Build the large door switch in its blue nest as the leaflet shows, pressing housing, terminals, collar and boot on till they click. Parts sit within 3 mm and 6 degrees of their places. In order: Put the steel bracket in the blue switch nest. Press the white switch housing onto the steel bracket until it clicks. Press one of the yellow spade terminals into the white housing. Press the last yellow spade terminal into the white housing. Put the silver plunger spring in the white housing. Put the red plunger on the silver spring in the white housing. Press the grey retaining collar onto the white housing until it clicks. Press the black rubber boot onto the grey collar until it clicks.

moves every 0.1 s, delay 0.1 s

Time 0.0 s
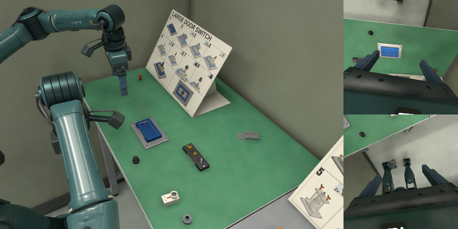C540 R454624350500600500537500407110e476602286 L459628441500600500464500593110e392590469

hold
B504499497
B513498490
B526495480
B539492470
B549490463
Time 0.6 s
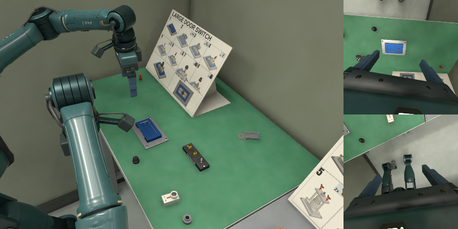C540 R464624347500600500531500405110e483602281 L475628437501600500469500595110e409590469

B555489458
B558488455
B559487454
B558488455
B552489460
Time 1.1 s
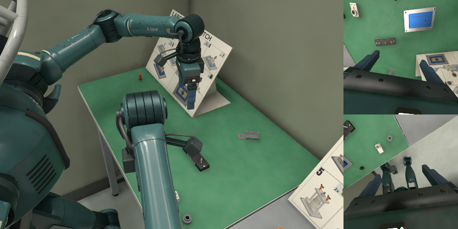C540 R497624334500600500515500401110e503602267 L522629421500600500486500599110e462590464

B544491466
B534493474
B522496483
B509498492
hold
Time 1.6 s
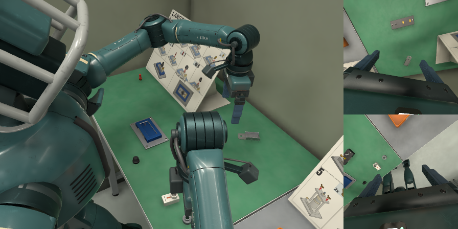C540 R512624325500600500506500400110e513602257 L546629410500600500494500600110e489590458

hold
hold
hold
hold
hold
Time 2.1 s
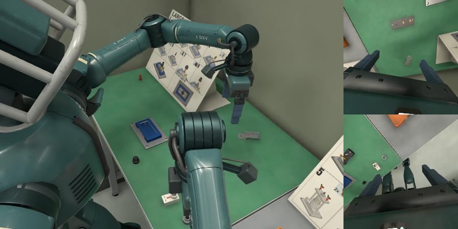C540 R511624325500600500506500400110e512602257 L544628410500600500494500600110e489590458

L503504502500492500460
L507508504500482500460
L510512506500475500460
L511514508500470500460
L511515509500468500460
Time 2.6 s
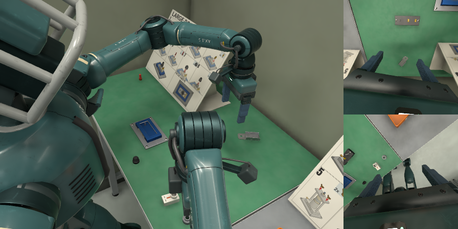C540 R511624325500600500506500400110e512602257 L548633413500600500459500591082e490592457

L512515509500468500468
L512515508500468500500
L512515508500468500500
L512515507500468499500
L511514507500467499500
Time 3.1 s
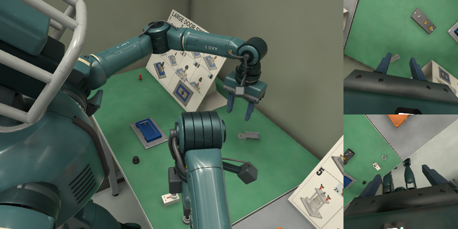C540 R511624325500600500506500400110e512602257 L554641417500600500417500556050e491594456

L511513508500468500500
L511514508500468500500e504502496
L511515508500467500500e504502496
L511514508500468499500
L512515508500468500500
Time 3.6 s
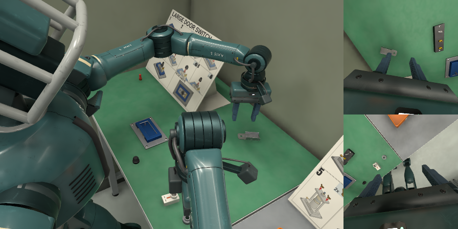C540 R511624325500600500506500400110e512602257 L561649421500600500400500496050e493597454

L512515508500467500500
L512515508501467500500
L512514509501468499500
L511515509500468499500
L511515508500468500500
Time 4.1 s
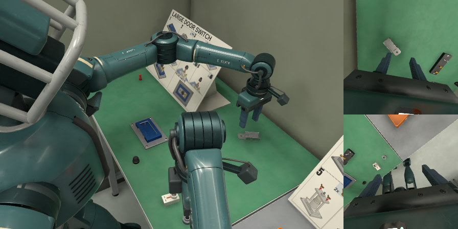C540 R511624325500600500506500400110e512602257 L568658426500600500425500434050e497601450

L512515507500468500500
L511515507500468500500
L510515507500468499500
L508515506500471499500
L505513504500477500500
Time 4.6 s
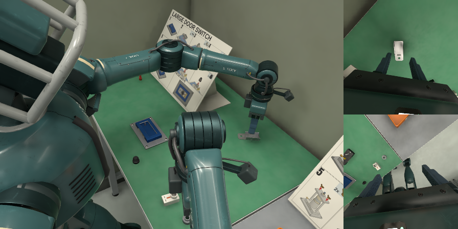C540 R511624325500600500506500400110e512602257 L573665429500600500471500404050e500605446

L504509501500485500500
L502505500
hold
L500500500500500500500
hold
hold
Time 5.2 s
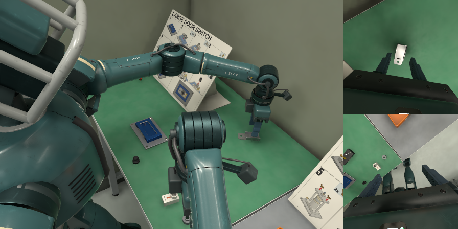C540 R511624325500600500506500400110e512602257 L575669430500600500490500401050e501607444

hold
hold
L499500500
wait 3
L499510501
L498519502
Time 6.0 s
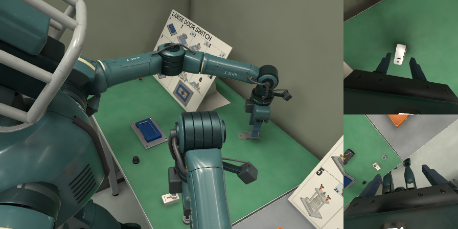C540 R511624325500600500506500400110e512602257 L574669430500600500490500401050e501607444

L498521502
L500516501
L501509500
L500503500
hold
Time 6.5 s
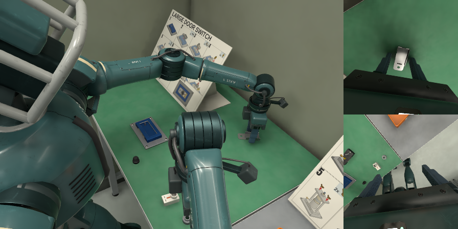C540 R511624325500600500506500400110e512602257 L574678431500600500490500401050e501611443

hold
hold
L500500500500500500468
hold
hold
hold
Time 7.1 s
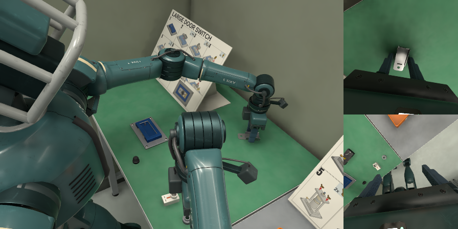C540 R511624325500600500506500400110e512602257 L574678431500600500490500401032e501611444

hold
hold
L500492500
L500479501
L501472501
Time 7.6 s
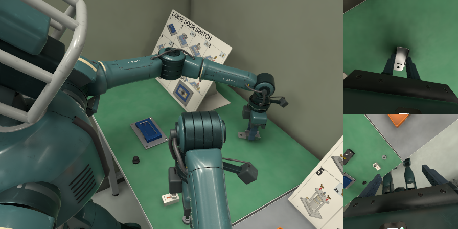C540 R511624325500600500506500400110e512602257 L574673431500600500490500401029e500609444

L500473501
L500482500
L500492500
hold
hold
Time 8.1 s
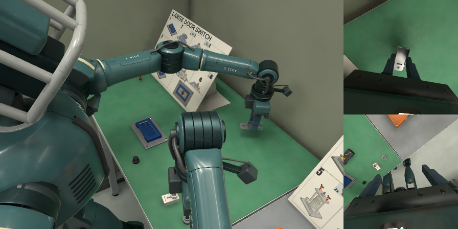C540 R511624325500600500506500400110e512602257 L574665431500600500490500401029e500605445

B498500500
B491502500
B478506500
B463509500
B452512500
B448513500
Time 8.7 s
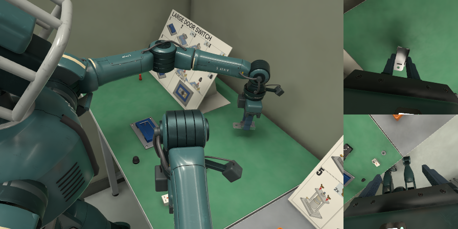C540 R500624327500600500506500400110e497602260 L562666433500600500490500401029e485605448

B450513500
B457511500
B469507500
B484503500
hold
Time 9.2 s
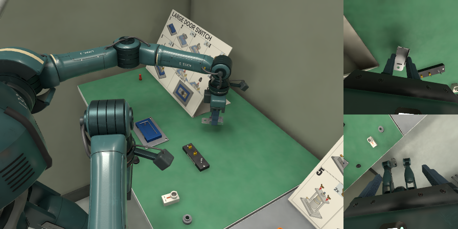C540 R475624332500600500506500400110e477602264 L538665438500600500490500401029e464605452

hold
hold
hold
hold
hold
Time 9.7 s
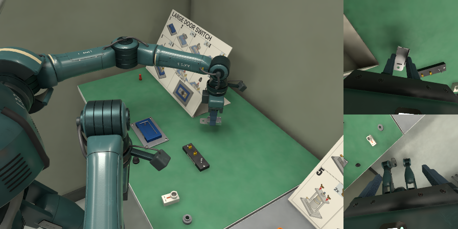C540 R476624332500600500506500400110e477602264 L539665438500600500490500401029e465605452

L498500500500501500500
L486499499500507500500
L472498499500513500500
L459497498500519500500
L450497496499523500500
